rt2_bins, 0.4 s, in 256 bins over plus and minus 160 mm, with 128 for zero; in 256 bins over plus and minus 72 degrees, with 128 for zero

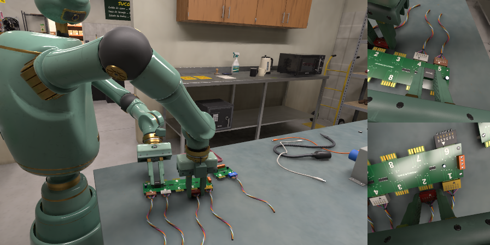R 441 -382 16, 1 0 -100, 100 -8 1, 29. L 336 -315 27, -4 -73 -68, -100 6 -1, 19. Camera 227 -917 447, 28 90 -34, 96 -29 3

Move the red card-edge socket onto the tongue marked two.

0 128 131 128 128 128 128 254 128 128 128 128 128 128 255
